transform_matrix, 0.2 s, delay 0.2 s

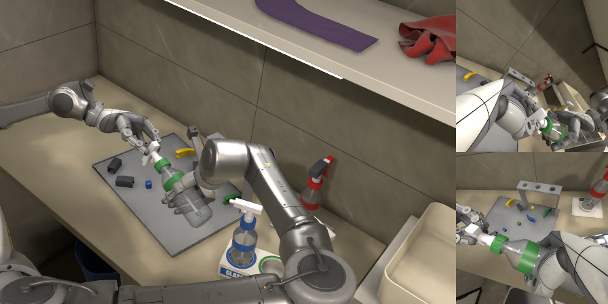R 494 15 194, -59 46 -66, 78 11 -62, 10, tips 16 35 130, 24 67 132, 7 56 132, -11 63 129. L 519 138 252, -3 -97 -25, -97 -3 24, 10, tips 16 -36 134, 26 -63 135, 8 -62 135, -11 -47 60. Base. Camera 29 -606 976, 55 55 -63, 76 -65 10
right matrix: 0.215 0.777 -0.592 0.494 0.880 0.110 0.463 0.015 0.424 -0.620 -0.660 0.194; gripper: 0.010; thumb: 0.016 0.035 0.130; index: 0.024 0.067 0.132; middle: 0.007 0.056 0.132; ring: -0.011 0.063 0.129
left matrix: 0.244 -0.969 -0.032 0.519 -0.255 -0.033 -0.966 0.138 0.936 0.244 -0.255 0.252; gripper: 0.010; thumb: 0.016 -0.036 0.134; index: 0.026 -0.063 0.135; middle: 0.008 -0.062 0.135; ring: -0.011 -0.047 0.060
base: 0.000 0.000 0.000

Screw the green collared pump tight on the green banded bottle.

right matrix: 0.228 0.773 -0.592 0.495 0.876 0.102 0.471 0.015 0.424 -0.626 -0.654 0.194; thumb: 0.016 0.034 0.130; index: 0.024 0.068 0.132; middle: 0.008 0.056 0.132; ring: -0.011 0.064 0.129
left matrix: 0.251 -0.967 -0.037 0.519 -0.249 -0.028 -0.968 0.137 0.935 0.252 -0.248 0.251; gripper: 0.000; thumb: 0.014 -0.067 0.120; index: 0.022 -0.046 0.129; middle: 0.006 -0.046 0.128
